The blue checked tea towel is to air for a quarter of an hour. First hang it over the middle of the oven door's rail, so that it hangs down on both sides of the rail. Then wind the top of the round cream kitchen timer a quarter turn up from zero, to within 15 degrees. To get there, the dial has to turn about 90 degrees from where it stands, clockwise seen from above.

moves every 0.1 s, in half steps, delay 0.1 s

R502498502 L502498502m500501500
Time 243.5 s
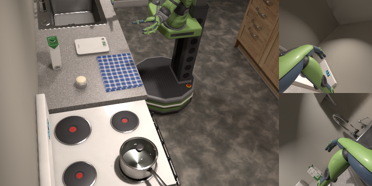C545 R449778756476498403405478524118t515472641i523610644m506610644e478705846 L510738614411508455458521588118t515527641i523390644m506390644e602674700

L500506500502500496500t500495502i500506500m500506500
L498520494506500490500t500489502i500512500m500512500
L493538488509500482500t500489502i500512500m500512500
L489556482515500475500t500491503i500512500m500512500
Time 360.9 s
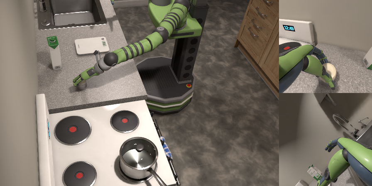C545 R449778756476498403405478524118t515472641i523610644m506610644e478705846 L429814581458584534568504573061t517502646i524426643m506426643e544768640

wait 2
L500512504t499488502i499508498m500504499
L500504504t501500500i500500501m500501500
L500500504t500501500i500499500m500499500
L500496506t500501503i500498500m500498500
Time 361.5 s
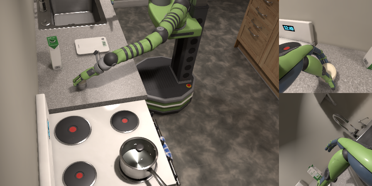C545 R449778756476498403405478524118t515472641i523610644m506610644e478705846 L429814581459584535568504573064t518504645i524425644m506425643e544768640

L500492506t499500500i500498499m500497500
L500490506t499503500i500497500m500497500
L502480504t499512497i500488500m500488500
L504470502t498518496i500479500m500479500
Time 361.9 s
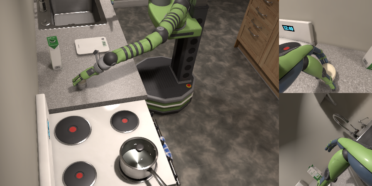C545 R449778756476498403405478524118t515472641i523610644m506610644e478705846 L429813581459584535568503573069t517506646i524422643m506422643e545767640

L506454498
L508442498t499509498m500489500
L514432501t499501500i499497500
L520428507t499498500
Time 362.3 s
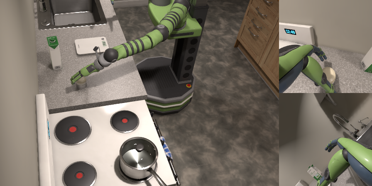C545 R449778756476498403405478524118t515472641i523610644m506610644e478705846 L430805580459584535568503573105t516522643i524402643m506402643e545764640

L539424516t499497500
L555426532
L574434547t500497499
L583442558
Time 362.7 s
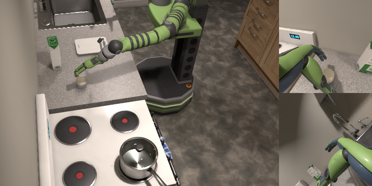C545 R450778756476498403405478523118t515472641i523610644m506610644e478705846 L439791585459584534568504573101t515518643i523402643m506402643e561752635

L583454560
L574462555
L558470543e570454505
L541476532
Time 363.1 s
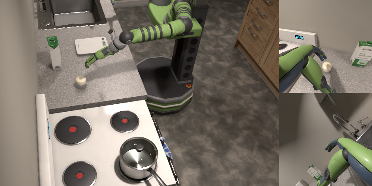C545 R449778756476498403405478523118t515472641i523610644m506610644e478705846 L451784593459584534568504573100t515517642i523402643m506402643e577744634

L525486519
hold
L504496504
hold
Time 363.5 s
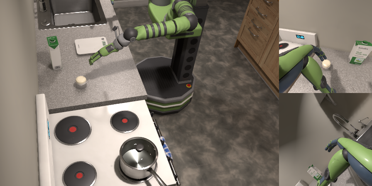C545 R449778756476498403405478523118t515472641i523610644m506610644e478705846 L455782596459584534568504573100t515517642i523402643m506402643e583739635

hold
hold
hold
hold
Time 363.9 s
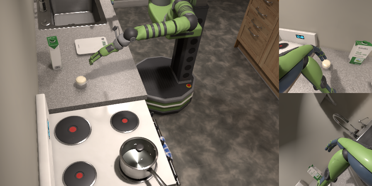C545 R449778756476498403405478523118t515472641i523610644m506610644e478705846 L455782596459584535568503573100t515517642i523402643m506402643e583739635

hold
hold
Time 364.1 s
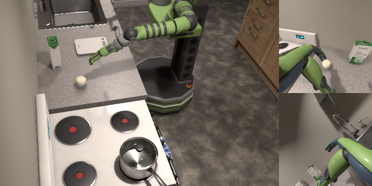C545 R449778756476498403405478523118t515472641i523610644m506610644e478705846 L455782596459584535568503573100t515517642i523402643m506402643e583739635

hold
hold
hold
hold
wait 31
done
